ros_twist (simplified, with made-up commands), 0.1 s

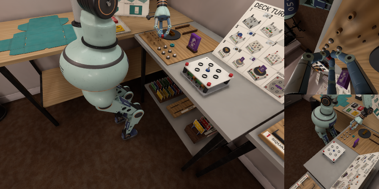R 316 22 876, -25 -58 -77, 95 -1 -30, 8, tips 0 -15 146, 5 3 146, -14 9 146. Base. Camera -160 -632 1278, 30 56 -77, 89 -45 2

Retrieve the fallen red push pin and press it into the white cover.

twist: {linear: {x: -0.061, y: 0.094, z: -0.053}, angular: {x: -0.47, y: 0.23, z: -0.14}}
gripper: {position: 0.000}
thumb: {thumb_x: 0.000, thumb_y: 0.000, thumb_z: 0.000}
index: {index_x: 0.000, index_y: 0.000, index_z: 0.000}
middle: {middle_x: 0.000, middle_y: 0.000, middle_z: 0.000}
cmd_vel: {linear: {x: 0.000, y: 0.000}, angular: {z: 0.00}}
